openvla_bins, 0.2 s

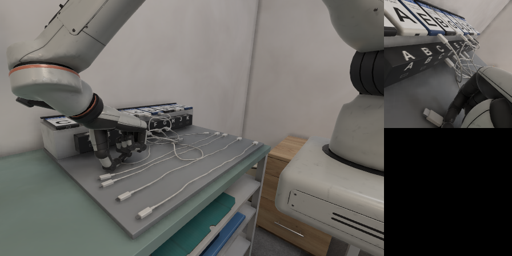R -194 102 510, 2 92 38, 37 -36 86, 0, tips 24 56 154, 27 75 156, 9 64 91, -14 60 81, -31 58 74. Base. Camera 254, 5 -96 -27

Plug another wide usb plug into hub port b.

128 128 128 128 128 128 16 128 120 129 126 137 129 128 127 131 128 128 131 128 128 130 128 128 128
